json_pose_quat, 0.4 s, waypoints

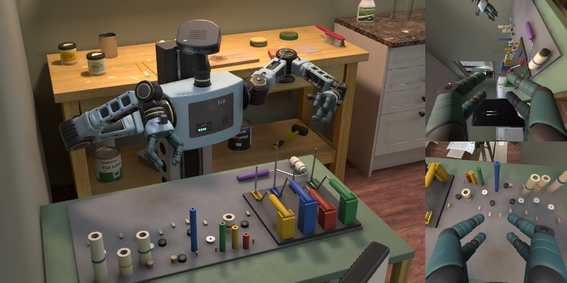R 406 -335 191, 61 -8 -78, -12 -99 1, 37, tips 19 -27 131, 19 27 131, -19 27 131, -19 -27 131. L 363 309 178, 49 -87 -1, -2 0 -100, 34, tips 18 26 131, 19 -25 130, -19 -25 131, -19 25 131. Base. Camera 1610 -910 950, -76 46 -46, 53 85 -1
{"right": {"position": [0.406, -0.335, 0.191], "rotation": [0.024, 0.943, -0.055, 0.327], "gripper": 0.037, "thumb": [0.019, -0.027, 0.131], "index": [0.019, 0.027, 0.131], "middle": [-0.019, 0.027, 0.131], "ring": [-0.019, -0.027, 0.131]}, "left": {"position": [0.363, 0.309, 0.178], "rotation": [0.175, -0.186, 0.686, -0.682], "gripper": 0.034, "thumb": [0.018, 0.026, 0.131], "index": [0.019, -0.025, 0.130], "middle": [-0.019, -0.025, 0.131], "ring": [-0.019, 0.025, 0.131]}, "base": [0.000, 0.000, 0.000]}

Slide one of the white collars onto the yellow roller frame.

{"right": {"position": [0.453, -0.485, 0.132], "rotation": [0.070, 0.888, -0.122, 0.437], "thumb": [0.019, -0.026, 0.131]}, "left": {"position": [0.363, 0.309, 0.177], "gripper": 0.035}}
